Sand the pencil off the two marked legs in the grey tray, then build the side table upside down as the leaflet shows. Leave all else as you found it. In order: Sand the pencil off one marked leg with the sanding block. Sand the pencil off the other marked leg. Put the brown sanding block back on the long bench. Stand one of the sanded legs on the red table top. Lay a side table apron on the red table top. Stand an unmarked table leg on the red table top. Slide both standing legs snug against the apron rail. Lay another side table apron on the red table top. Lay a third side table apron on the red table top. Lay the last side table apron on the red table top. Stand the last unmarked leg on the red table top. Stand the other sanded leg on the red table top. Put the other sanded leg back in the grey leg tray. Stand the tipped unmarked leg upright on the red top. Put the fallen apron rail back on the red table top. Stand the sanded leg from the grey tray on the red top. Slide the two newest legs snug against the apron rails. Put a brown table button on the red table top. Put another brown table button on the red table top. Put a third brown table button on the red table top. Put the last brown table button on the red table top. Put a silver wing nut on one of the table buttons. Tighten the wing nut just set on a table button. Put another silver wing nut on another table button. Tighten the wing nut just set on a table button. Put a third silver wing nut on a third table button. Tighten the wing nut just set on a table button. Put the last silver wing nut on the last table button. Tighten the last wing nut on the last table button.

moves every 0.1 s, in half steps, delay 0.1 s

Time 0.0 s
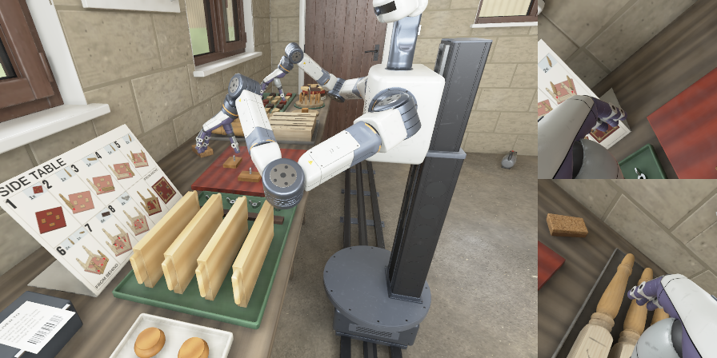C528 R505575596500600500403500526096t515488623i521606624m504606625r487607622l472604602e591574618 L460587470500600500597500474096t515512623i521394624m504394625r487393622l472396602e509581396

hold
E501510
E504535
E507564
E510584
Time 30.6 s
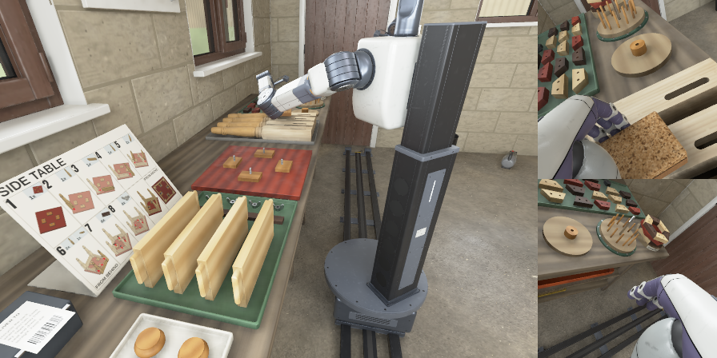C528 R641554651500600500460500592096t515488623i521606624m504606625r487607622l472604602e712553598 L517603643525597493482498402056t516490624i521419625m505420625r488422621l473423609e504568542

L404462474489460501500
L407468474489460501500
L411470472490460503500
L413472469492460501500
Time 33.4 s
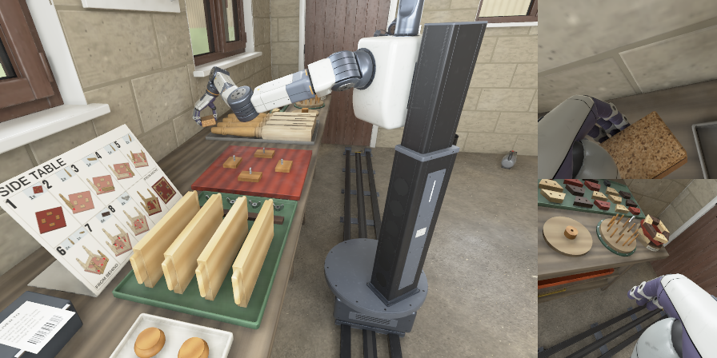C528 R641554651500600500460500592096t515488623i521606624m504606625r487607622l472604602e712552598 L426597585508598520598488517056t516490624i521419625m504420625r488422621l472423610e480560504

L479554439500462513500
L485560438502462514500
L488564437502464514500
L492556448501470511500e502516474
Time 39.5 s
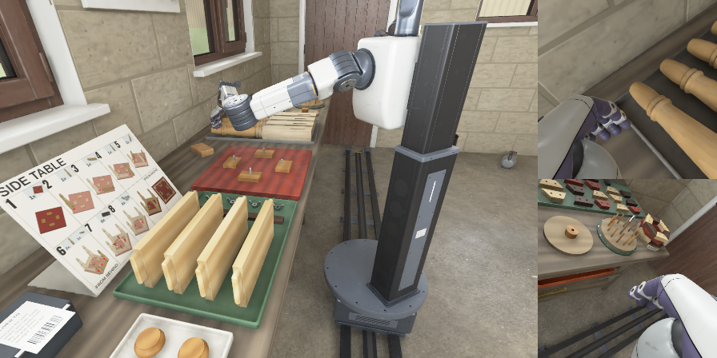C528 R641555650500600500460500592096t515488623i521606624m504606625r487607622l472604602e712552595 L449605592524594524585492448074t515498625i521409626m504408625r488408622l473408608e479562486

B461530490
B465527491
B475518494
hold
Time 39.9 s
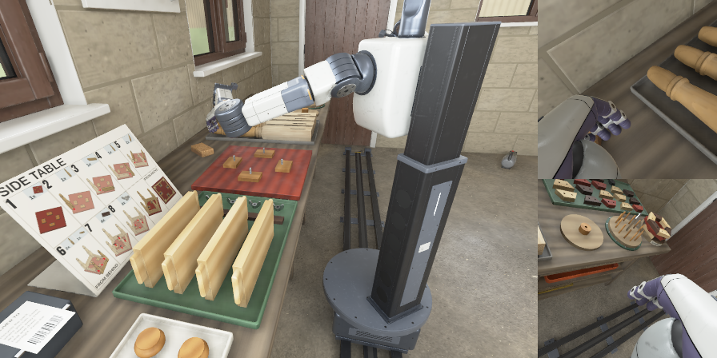C528 R640553628500600501463499593096t515488623i521606624m504606625r487607622l472604602e710552574 L446604577525594525584492446074t515498625i521409626m504408625r488408622l473408608e473562471

hold
hold
hold
hold
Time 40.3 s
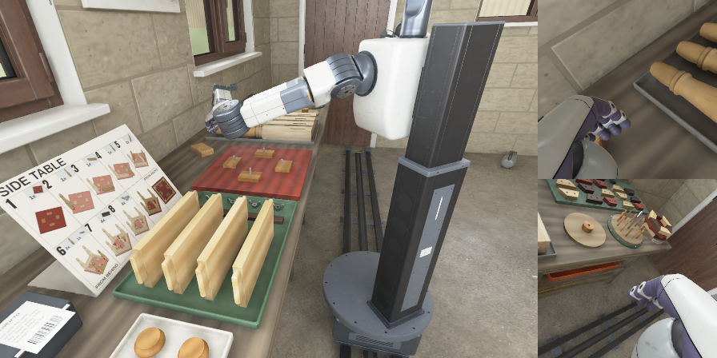C528 R641554626500600500463500593096t515488623i521606624m504606625r487607622l472604602e710553571 L446605576525594524584492446074t515498625i521409626m504408625r488408622l473408608e473562468

hold
hold
hold
L512498514500510500500
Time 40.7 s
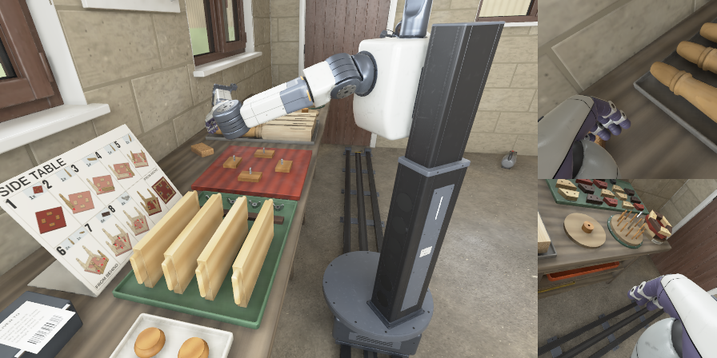C528 R641554626500600500463500593096t515488623i521606624m504606625r487607622l472604602e710552571 L446604575525594524584492446074t515498625i521409626m504408625r488408622l473408608e473562469

L524494525501520498500
L538490540502530497500
L547488548504536498500
L555486554505540496500
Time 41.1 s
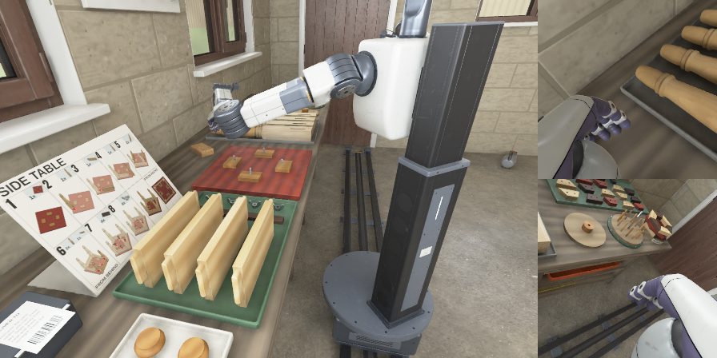C528 R641554626500600500463500593096t515488623i521606624m504606625r487607622l472604602e710552571 L450604579528594522577491437074t515498625i521409626m504408625r488408622l473408608e473563472

L553484553504540498500
L554484551504540498500
L553484550504540498500
L554486548505540496500
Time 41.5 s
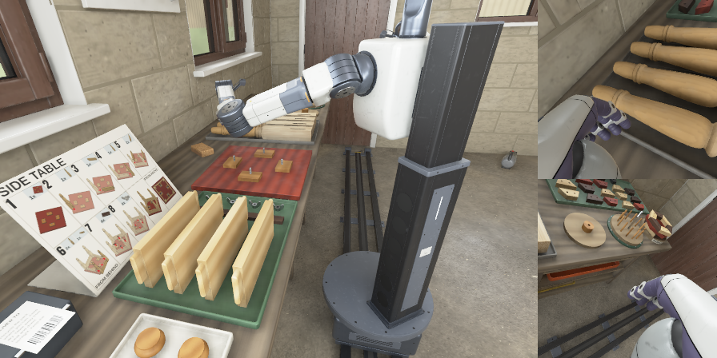C528 R640554626500600500463500593096t515488623i521606624m504606625r487607622l472604602e710552571 L461601589535593516557492418074t515498625i521409626m504408625r488408622l473408608e475565481

L554486548505540496500
L555490544504540498500
L553490540504540498500
L552494534506540499500
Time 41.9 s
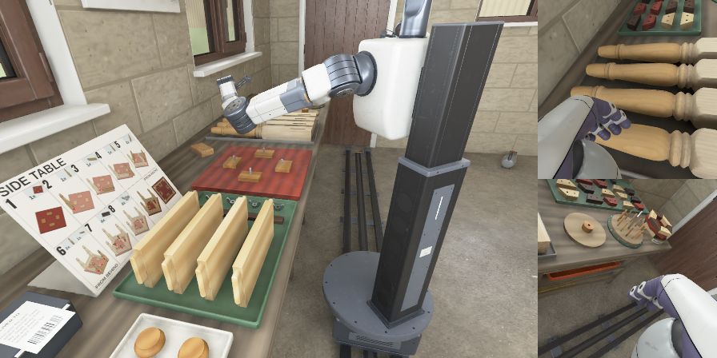C528 R640554626500600500463500593096t515488623i521606624m504606625r487607622l472604602e710552571 L472598598540591508533494406074t515498625i521409626m504408625r488408622l473408608e479566492

L552496530506540499500
L553502526504540498500
L553506523504540498500
L553514516504540498500
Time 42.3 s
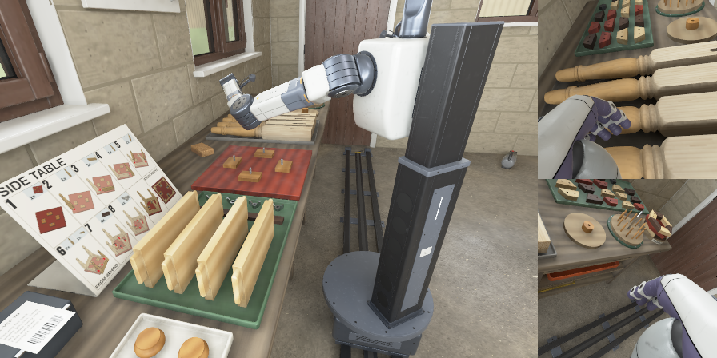C528 R640554626500600500463500593096t515488623i521606624m504606625r487607622l472604602e710552571 L482597604542591500507497400074t515498625i521409626m504408625r488408622l473408608e483565502

L549518510506538499500
L541518505503530500500
L528514503503520500500
L514508500500512500500
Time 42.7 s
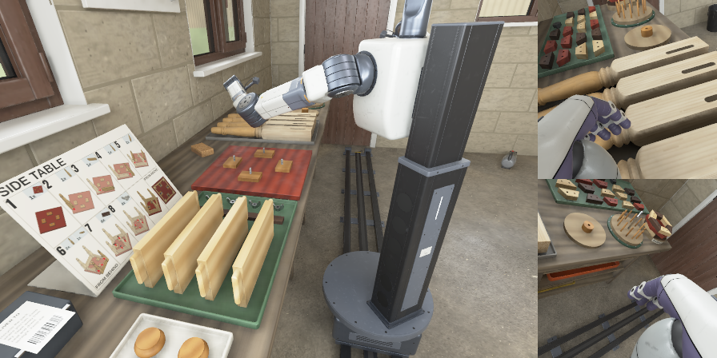C528 R641554626500600500463500593096t515488623i521606624m504606625r487607622l472604602e710552571 L491600606542591492482500402074t515498625i521409626m504408625r488408622l473408608e488566509

hold
hold
hold
L508520496500498500500r500503500l500501500
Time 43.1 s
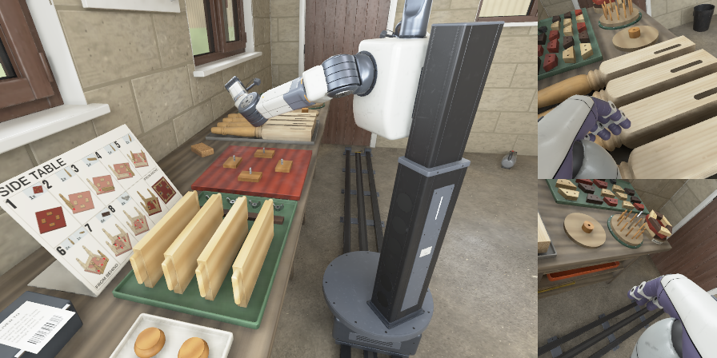C528 R640554626500600500463500593096t515488623i521606624m504606625r487607622l472604602e710552571 L493601606541591490477500403074t515498625i521409626m504408625r488408622l473408608e489566511

L516538492t500493500i500504500m500502500
L523554489t500498500i500502500m500503500r500502500e502528477
L526556491t500490500i500505500m500503500e502526480
L527560493t500501500i500500499m500500499l499497499
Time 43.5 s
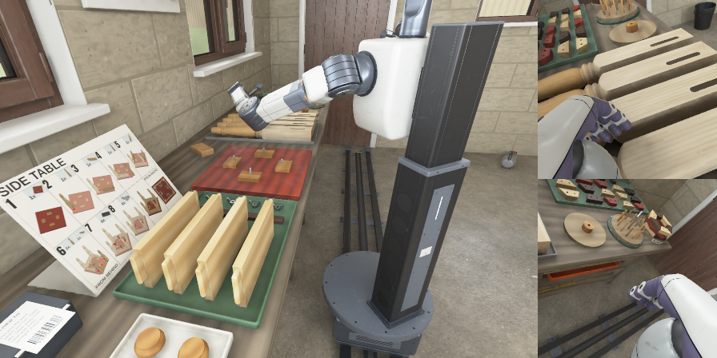C528 R640554626500600500463500593096t515488623i521606624m504606625r487607622l472604602e710553571 L496608604541591490477500403068t515494625i521411626m504410625r488411622l473412609e489570508

L527558493i500499500m500501500
L523550495500500500500i500498500m499498500
L518540498
L512524501m500497500
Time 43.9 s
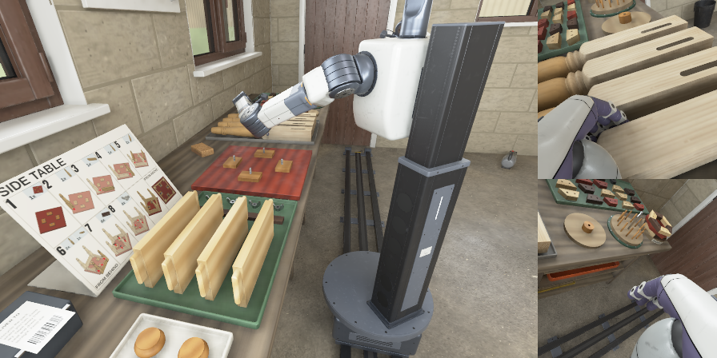C528 R640554626500600500463500593096t515488623i521606624m504606625r487607622l472604602e710553571 L501618603541591491478500403067t515494625i521411625m504413625r488411622l473411609e490575505

hold
Ll499497499
Lt500496500i500506500m500505500r500506500l499498499
Lt500490500i500512500m500512500r500512500
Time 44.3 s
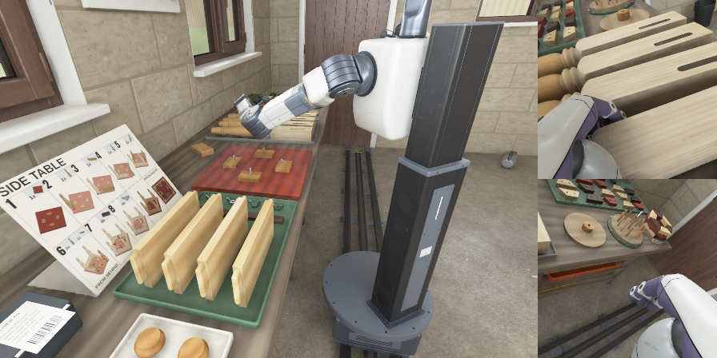C528 R640554626500600500463500593096t515488623i521606624m504606625r487607622l472604602e710553571 L502620603541591491478500403068t515495625i521411625m504411625r488411622l473410609e491576505

Lt500490500i500512500m500512500r500512500
Lt500490500i500505500m500505500r500505500
L498500499t501492499m500500499r500501500l499498499
Lt502475497i500510499m500504499r500502499
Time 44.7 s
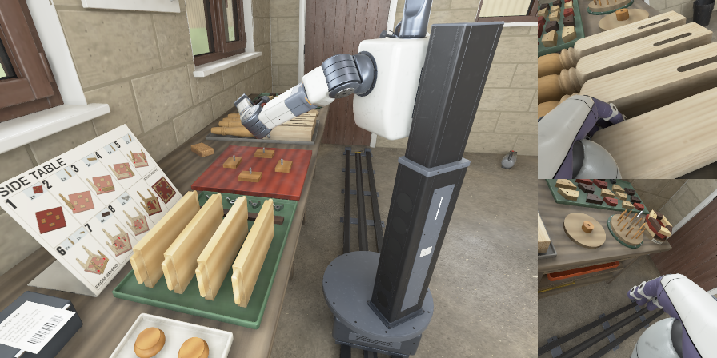C528 R641554626500600500463500593096t515488623i521606624m504606625r487607622l472604602e710553571 L502620603541591490477500403056t515491625i521420626m504419626r488420622l473412610e491576505

Lt503461491i499518497m500509498r500505499l500499500
Lt503459489i499521496m500511498
L500496500t503458488i499524495m500514497
L504476501
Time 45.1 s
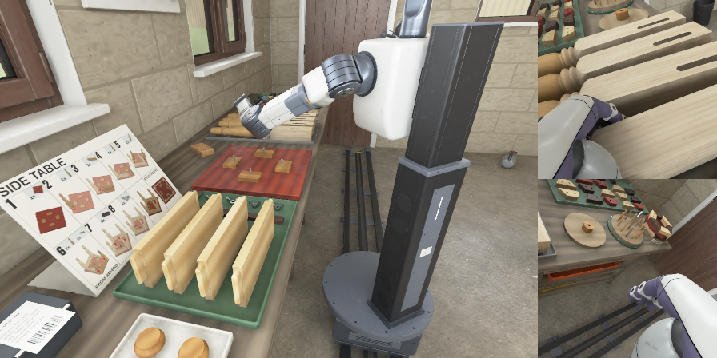C528 R640554626500600500463500593096t515488623i521606624m504606625r487607622l472604602e710553571 L502620603541591490477500403054t516488625i521419625m504419625r487419622l473412610e491576505

L510454500
L514428500
L516418499t502460488i500523495m501513497
L513424499t501462490i500522496
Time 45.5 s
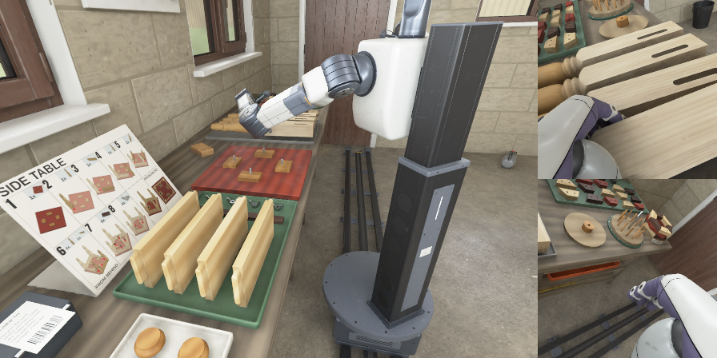C528 R640554626500600500463500593096t515488623i521606624m504606625r487607622l472604602e710553571 L504612603541591490477500403054t516488625i520419625m503419625r487419622l473412610e490575504

L510442500t501463490i500521496m501512497
L506464499t501464491m501512498
Lt501465492i500520497
Lt501466492m501511498
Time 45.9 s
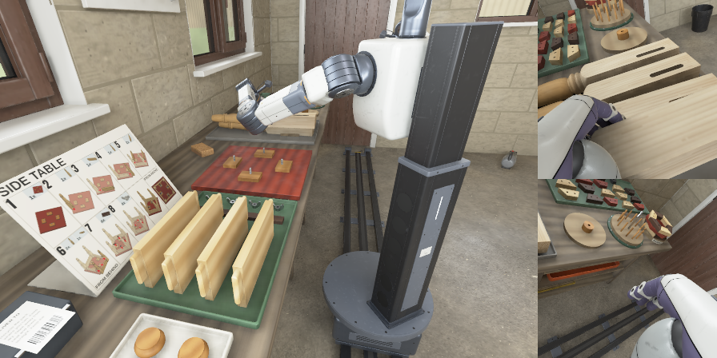C528 R640554626500600500463500593096t515488623i521606624m504606625r487607622l472604602e710553571 L505603603541591490477500403054t515488625i520419625m504419625r487419622l473412609e488572504

Li500519497r501505500
Lt501467492
L501486498505502503500
L501470498507504510500
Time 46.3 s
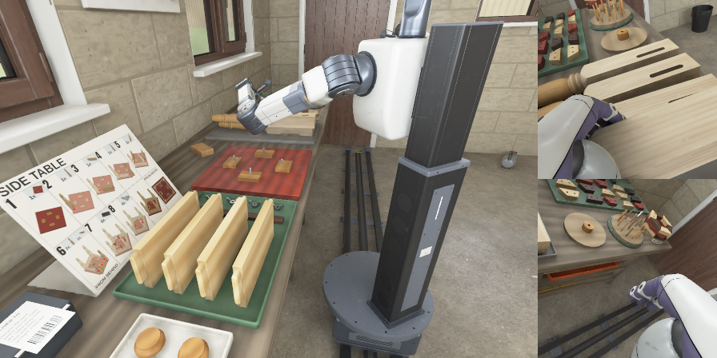C528 R640554626500600500463500593096t515488623i521606624m504606625r487607622l472604602e710553571 L505603603541591490477500403054t514488625i521419625m504419626r487418622l473412609e488571504

L502456494514506518500t502466492i500520497
L504452491519510526500t502465491m500512497
L506456485522514528500
L504456481523516529500e476484468
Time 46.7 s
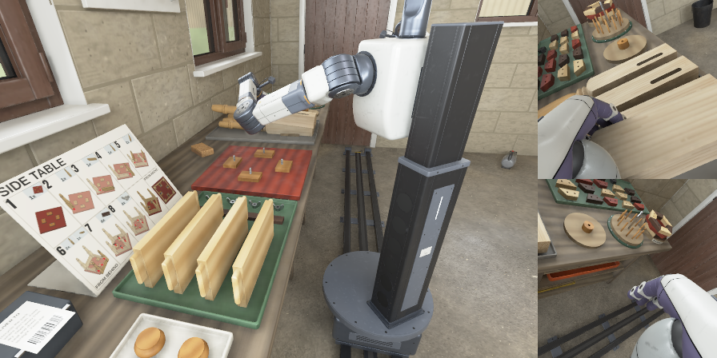C528 R640554626500600500463500593096t515488623i521606624m504606625r487607622l472604602e710553571 L505596602529596498472506404054t514488625i521419626m504419626r488418622l473412609e485570502

L503454478523518529500
L500452476522520528500
L499452474521522525500
L495454472521522525500
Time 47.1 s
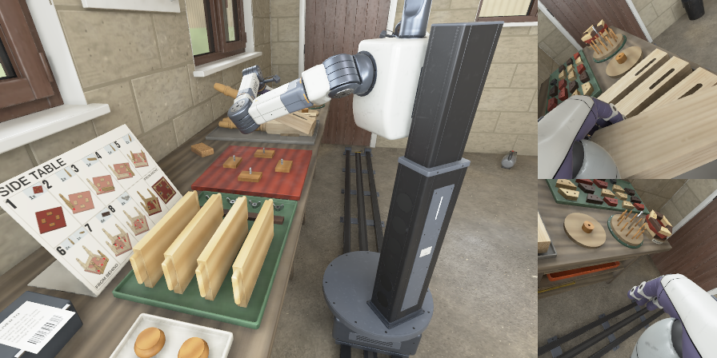C528 R640554626500600500463500593096t515488623i521606624m504606625r487607622l472604602e710552571 L505588598511599510459514410054t514488624i521420626m503419625r488419622l473412609e481567496

L494456471521524525500
L492456470521524525500
L488456472521524522500
L485458470521526522500
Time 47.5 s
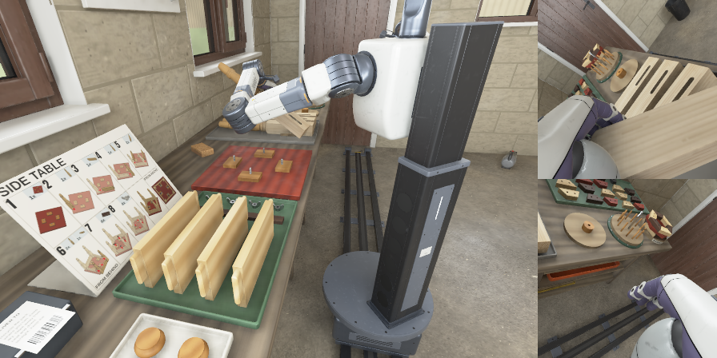C528 R640554626500600500463500593096t515488623i521606624m504606625r487607622l472604602e710553571 L503581594497597524442518420054t515488624i521420626m504419625r488419622l473412609e478565489

L482462470522526521500
L478464469522528521500
L475466470520528520500
L469466471520528520500
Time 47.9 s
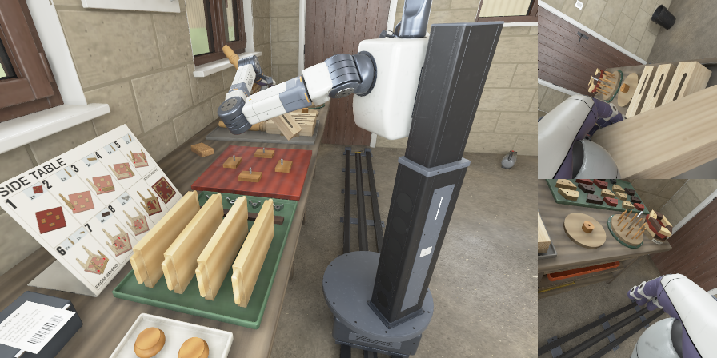C528 R640554626500600500463500593096t515488623i521606624m504606625r487607622l472604602e710553571 L499574589489591539427519435054t516488624i521419626m504419625r488419622l473412609e475563482

L468470470520528520500
L465472470522530518500
L463474469523530516500
L460478469521530515500
